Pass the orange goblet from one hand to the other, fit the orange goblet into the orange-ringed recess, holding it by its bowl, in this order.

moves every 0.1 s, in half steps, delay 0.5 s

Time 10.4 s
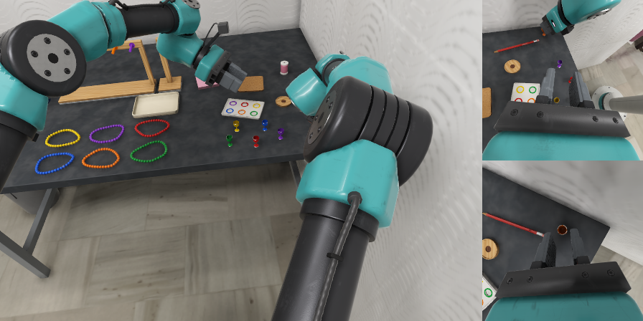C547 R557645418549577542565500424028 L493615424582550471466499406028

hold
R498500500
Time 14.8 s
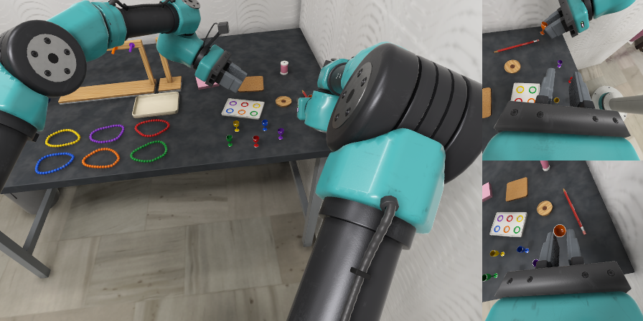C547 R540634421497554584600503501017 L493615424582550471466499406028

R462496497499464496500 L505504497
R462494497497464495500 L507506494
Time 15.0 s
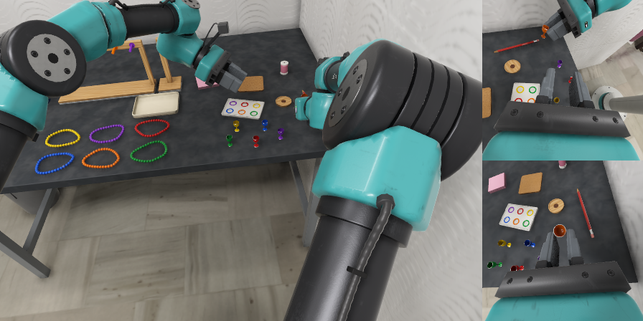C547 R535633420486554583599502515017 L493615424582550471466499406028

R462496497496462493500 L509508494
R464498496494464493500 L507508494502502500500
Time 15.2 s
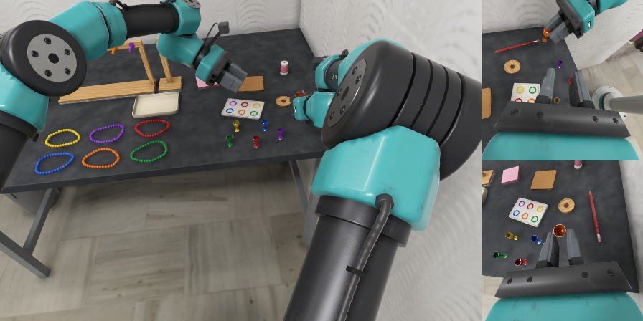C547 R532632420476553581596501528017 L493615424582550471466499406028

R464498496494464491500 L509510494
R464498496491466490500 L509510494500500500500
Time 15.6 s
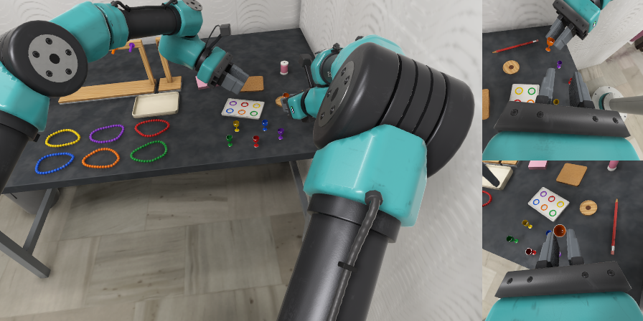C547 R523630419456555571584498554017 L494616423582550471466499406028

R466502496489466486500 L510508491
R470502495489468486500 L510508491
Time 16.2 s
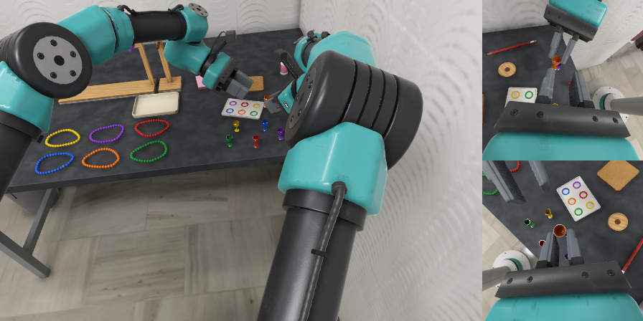C547 R513630418440565547559497581017 L497619421581550470466500406028

L502500500500500500500
hold
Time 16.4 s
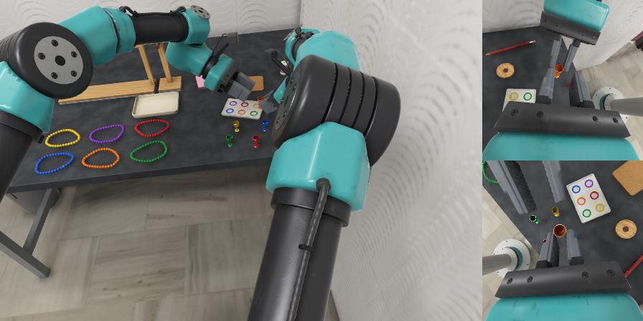C547 R509630417438571533545498589017 L498620420581550470466500406028

hold
L503506497
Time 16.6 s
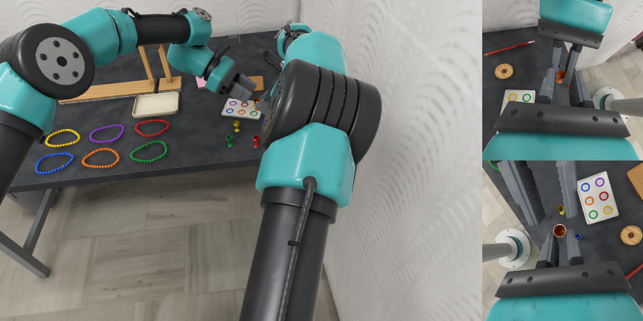C547 R507630417439575526538499592017 L499621419581550470466500406028

L509512494
L513514493
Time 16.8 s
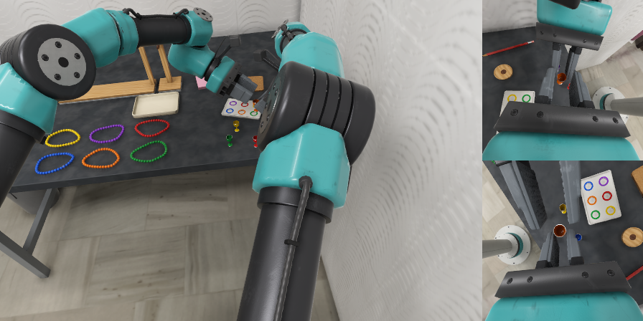C547 R506630416440577522535500594017 L499621419581550470465500406028

L511510495
L507506496
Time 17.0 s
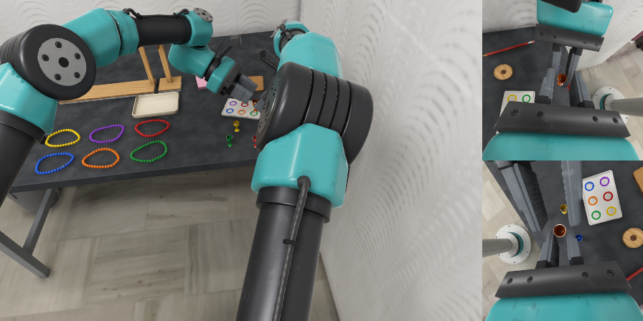C547 R506630416440577522534500594017 L500621419581550470465500406028

L504502499
hold
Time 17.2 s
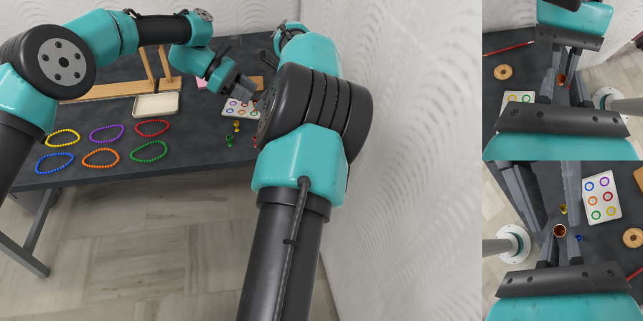C547 R506630416440577522534500594017 L500621419581550470465500406028

L500500500
hold
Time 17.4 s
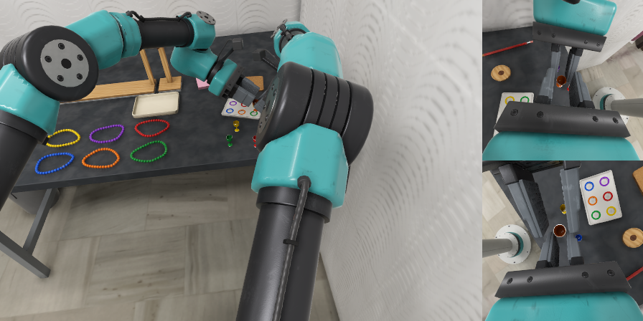C547 R506630416440577522534500594017 L501623418581550470465500406028

hold
L500500500500500500497
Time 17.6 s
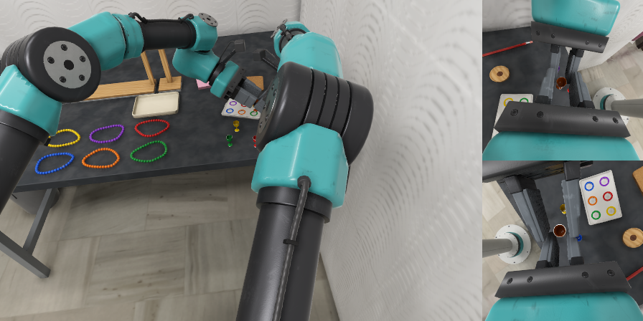C547 R506630416440577522534500594017 L502624418581550470465500406028

L500500500500500500496
hold
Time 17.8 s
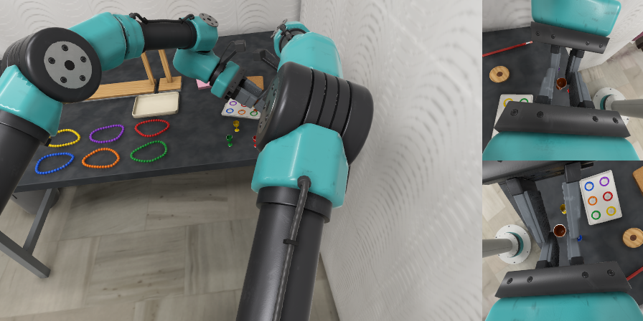C547 R506630416440577522534500594017 L502624418581550470465500406028

L500500500500500500497
hold
L500500500500500500497
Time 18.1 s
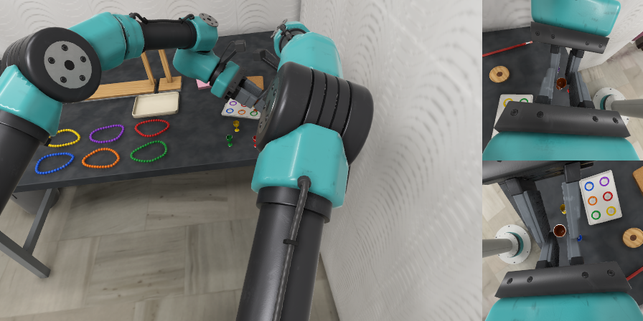C547 R506630416440577522534500594017 L502624418581550470465500406028

hold
L500500500500500500497
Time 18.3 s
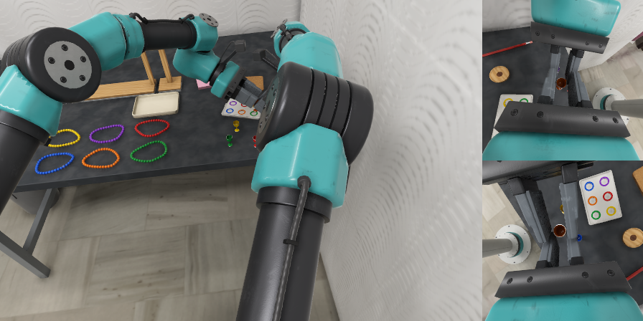C547 R506630416440577522534500594017 L502624418581550470465500406024

hold
hold
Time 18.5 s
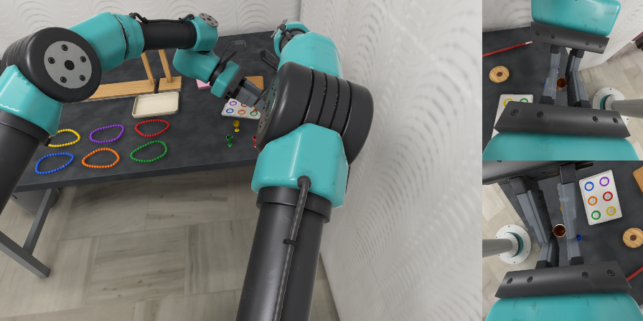C547 R506630416440577522534500594017 L502624418581550470465500406021

L500500500500500500496
L500500500500500500509
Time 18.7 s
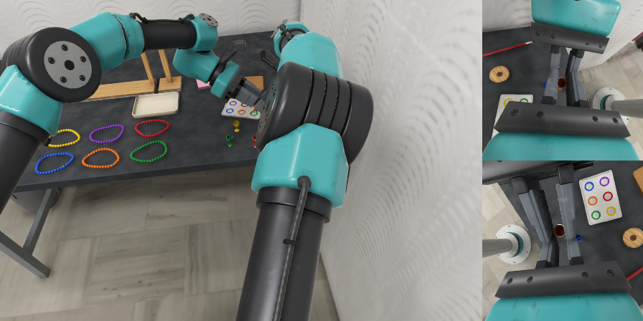C547 R506630416440577522534500594017 L502624418581550470465500406018

hold
hold
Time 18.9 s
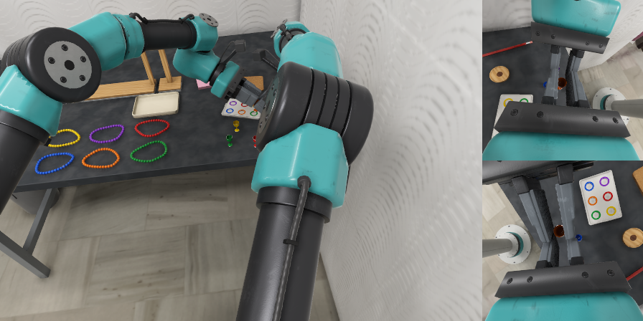C547 R506630416440577522534500594017 L502624418581550470465500406017

hold
hold
R500500500500500500513
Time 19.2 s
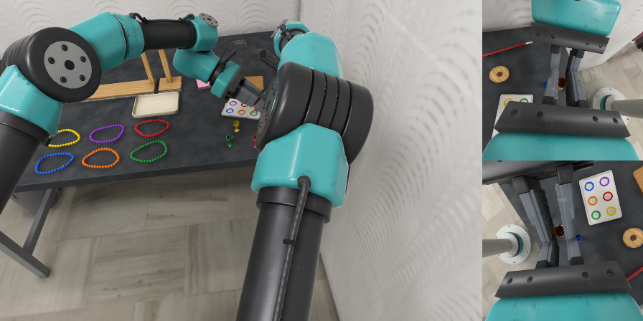C547 R506630416440577522534500594017 L502624418581550470465500406017

hold
hold
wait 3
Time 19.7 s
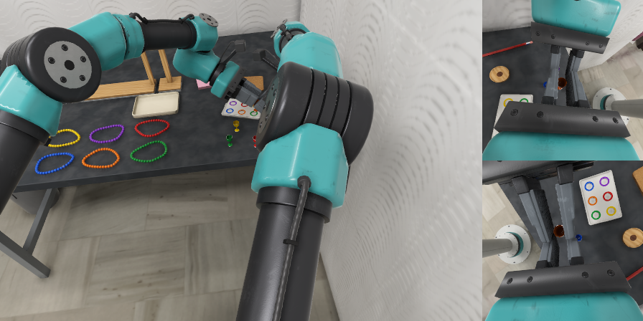C547 R506630416440577522534500594017 L502624418581550470465500406017

R509496494
R517490486
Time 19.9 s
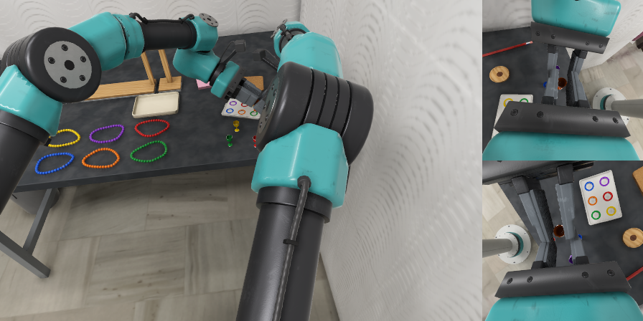C547 R506630416440577522534500594030 L502624418581550470465500406017

R524478463
R524472443
R521464423 L497500507500494500500
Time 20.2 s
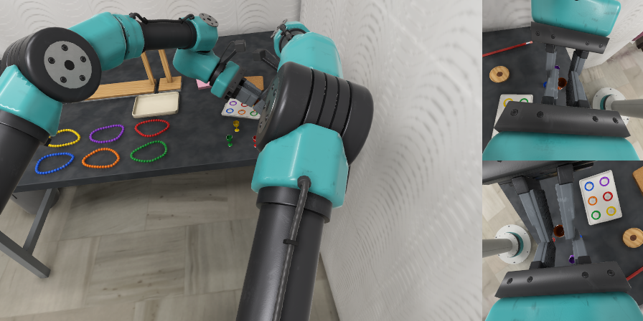C547 R506630416440577522534500594030 L502624418581550470465500406017

R511462409 L492502518500486500500
R504456403 L485502534500478500500
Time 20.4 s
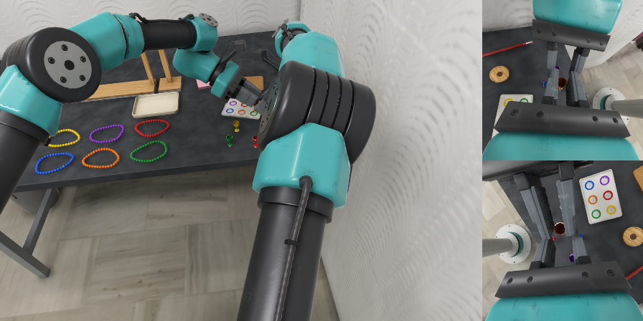C547 R507630416440577522534500594030 L502624418581550470465500406017

R498462406 L481506550500472500500
R496472429 L475512561500468500500
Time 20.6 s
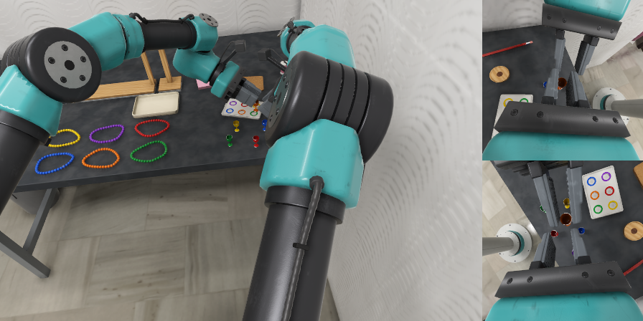C547 R509628413440577522534500594030 L502624418581550470465500406017

R496482458 L472522566500468500500
R497492480 L474532564500470500500
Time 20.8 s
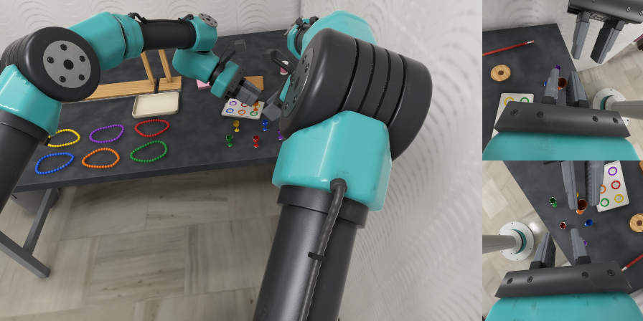C547 R512623402440577522535500594030 L502624419582550472468500405017

L475540559502470500500
L479546550502468500500
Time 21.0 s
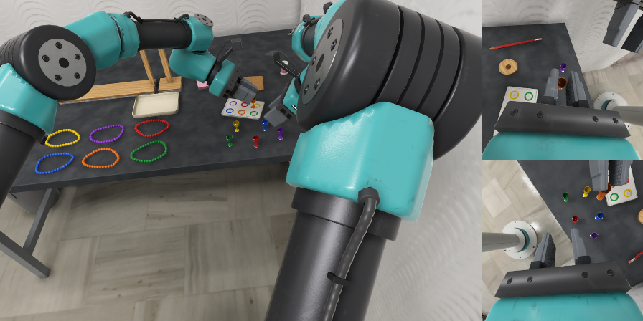C547 R512619392440576523535500594030 L500625423584550480477500403017

R499500502500500500500 L484548539500468500500
L491546523500474500500
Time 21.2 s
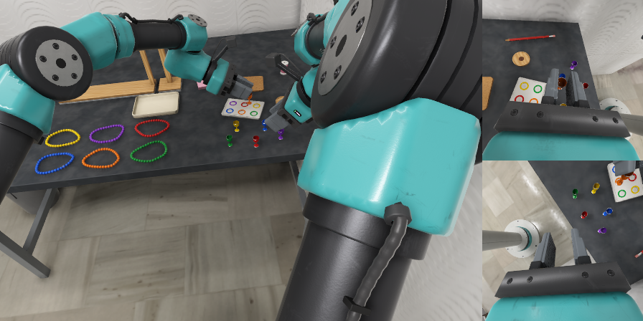C547 R512616385440577523535500594030 L497626430586550490489500401017

L495538512500482500500
L497526507
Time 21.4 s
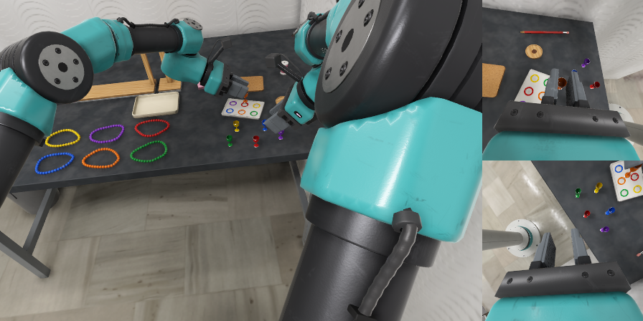C547 R512615383440577522535500594030 L495629435587550497497500400017

L499516502
L500506500
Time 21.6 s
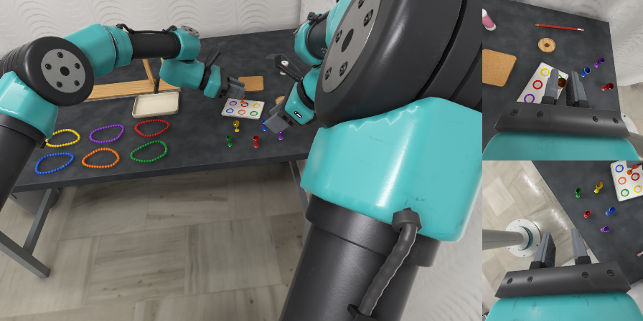C547 R512615383440577522534500594030 L492635442586550510512500401017

hold
hold
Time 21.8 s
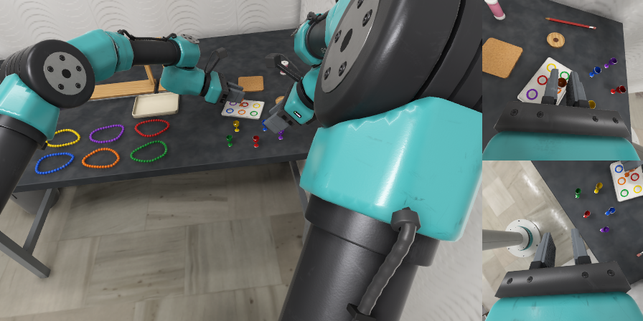C547 R512615383440577522534500594030 L491640444585550518520500402017

hold
L502508500
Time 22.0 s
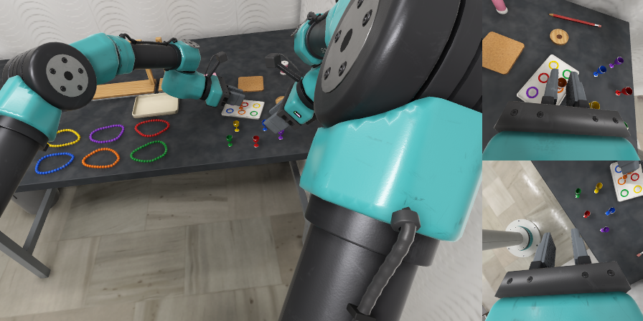C547 R512615383440577522534500594030 L491642444584550519522500403017

L502516501
L502516501
L500510500
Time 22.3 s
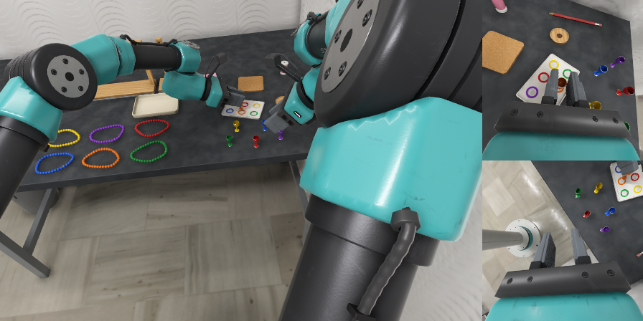C547 R512615383440577522534500594030 L491643444585550519522500403017

L500504500
hold
hold
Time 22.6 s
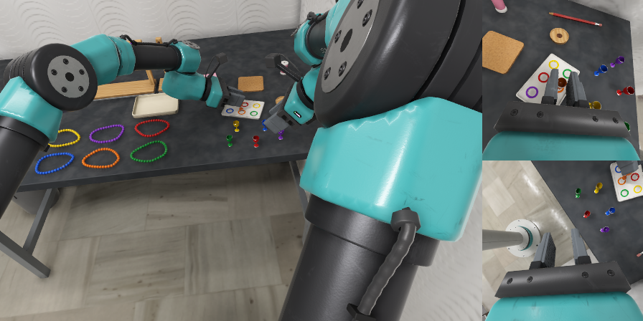C547 R512615383440577522534500594030 L491643444584550519522500402017

hold
hold
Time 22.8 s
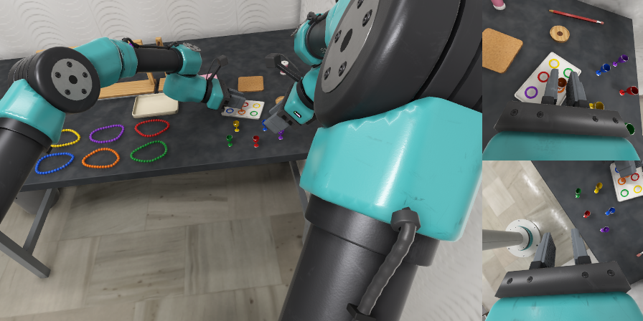C547 R512615383440577522534500594030 L491645445585550519522500402017

L500502500
hold
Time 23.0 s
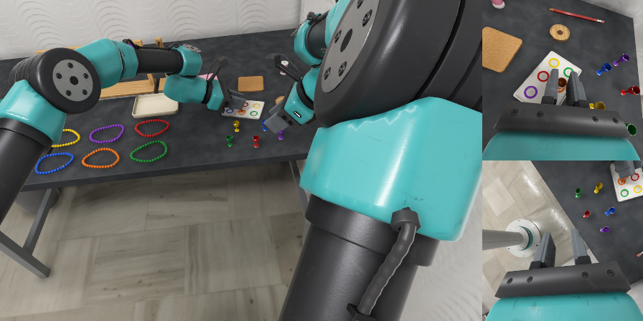C547 R512615383440577522534500594030 L491646445585550519522500402017

L500504500
L500504500
L500504500
L500502500
L500504500
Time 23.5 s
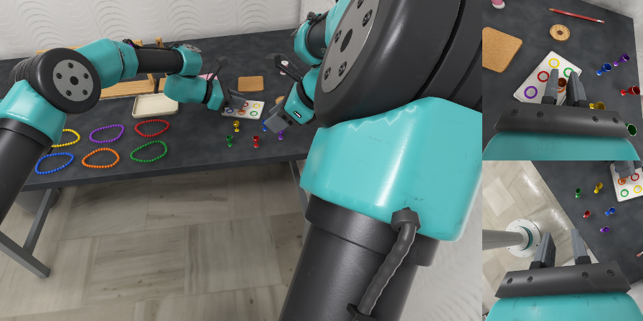C547 R512615383440577522534500594030 L491646444585550519522500402017

hold
L500500500
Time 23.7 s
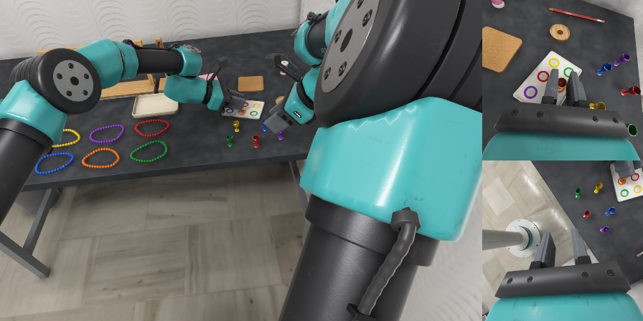C547 R512615383440577522534500594030 L491646444585550519522500402017

hold
hold
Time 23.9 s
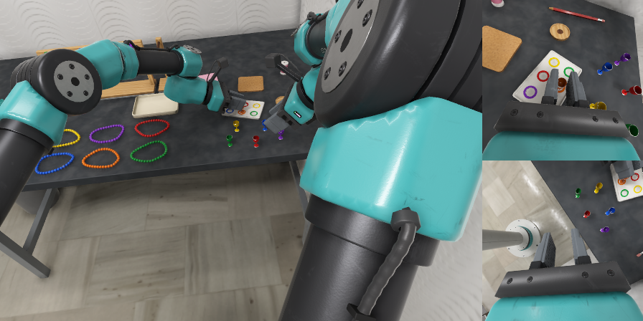C547 R512615383440577522534500594030 L491647444585550519522500402017

hold
hold
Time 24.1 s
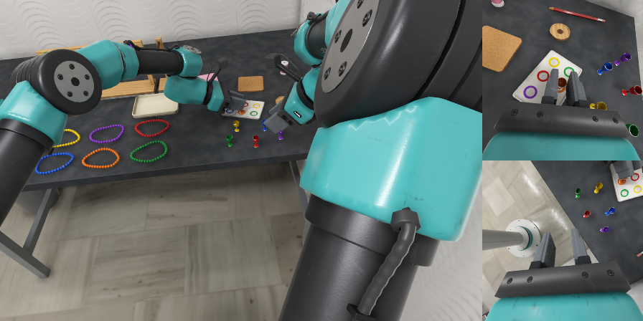C547 R512615383440577522534500594030 L491647445585550519522500403017

hold
L500500500500500500515
hold
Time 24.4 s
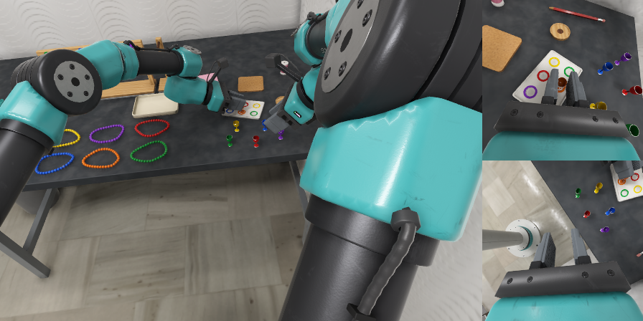C547 R512615383440577522534500594030 L491647445585550519522500402017

hold
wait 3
L498498499
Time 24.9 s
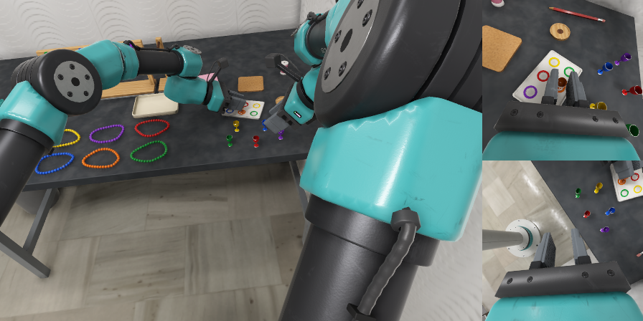C547 R512615383440577522534500594030 L491647445585550519522500402017

L493494497
L487486497
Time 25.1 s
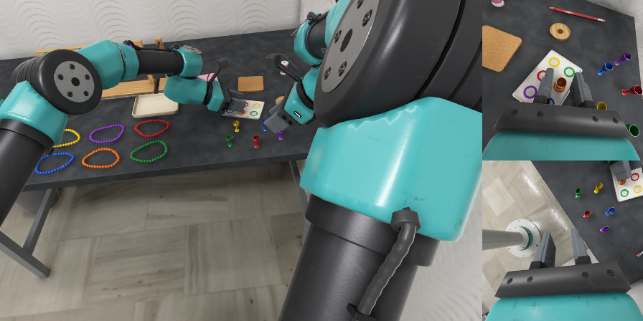C547 R512615383440577522534500594030 L491647445585550519522500402031

L477476497
L468464493
L456450490
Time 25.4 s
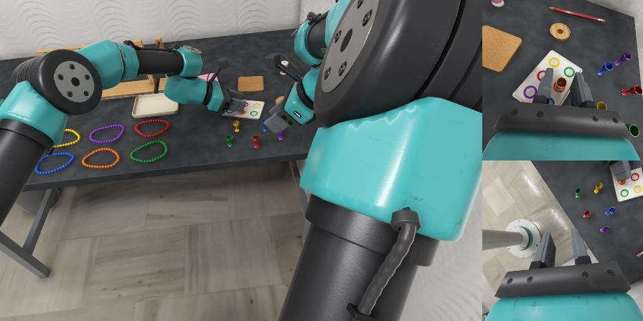C547 R512615383440577522534500594030 L491647444585550519522500402032

L450442489
L448438490
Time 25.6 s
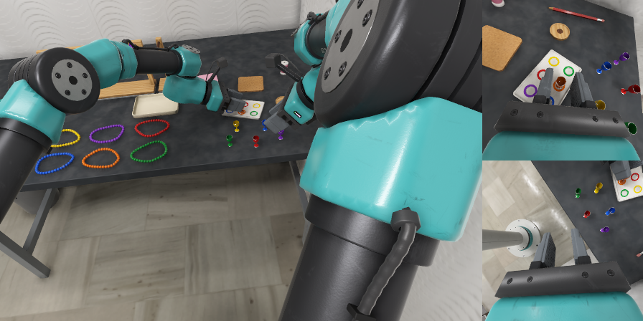C547 R512615383440577522534500594030 L490646444585550519522500402032

L452442489
L465458492
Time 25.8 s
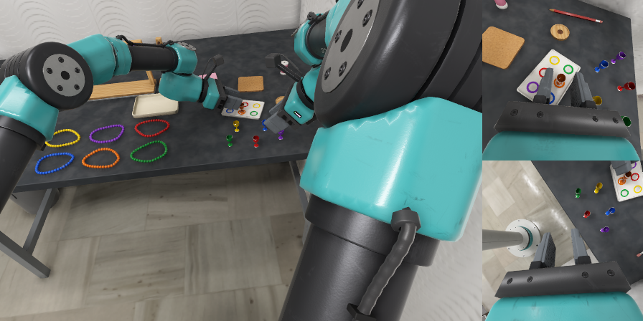C547 R512615383440577522534500594030 L487643444584550519522500403032

L481478496
L493490497500500500500
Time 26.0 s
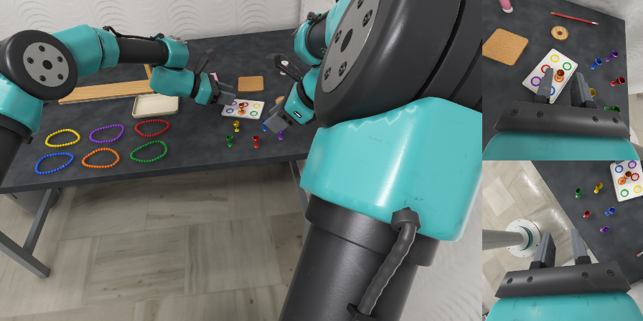C547 R512615383440577522534500594030 L484639443585550520522500403032

L498496500
L500500500
